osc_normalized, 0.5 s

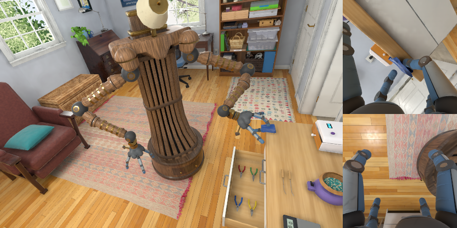R 291 -399 517, 0 0 -100, 0 100 0, 195, tips 0 -110 179, 109 0 179, 0 109 179, -109 0 179. L 700 422 790, 66 66 -35, -24 -25 -94, 31, tips 0 25 179, 146 0 157, 0 -25 179, -145 0 158. Camera 1330 -375 1632, -78 23 -58, 39 91 -16

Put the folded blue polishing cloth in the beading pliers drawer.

[0.000, 0.000, 0.000, 0.000, 0.000, 0.000, -1.00, 0.000, 0.000, 0.000, 0.000, 0.000, 0.000, 0.000, 0.000, 0.000, 0.000, 0.000, 0.000, -0.016, -0.013, 0.016, 0.013, 0.000, 0.000, 0.88, 0.000, -0.051, 0.001, 0.000, 0.000, 0.000, 0.000, 0.049, -0.002, 0.000, 0.000, 0.000]
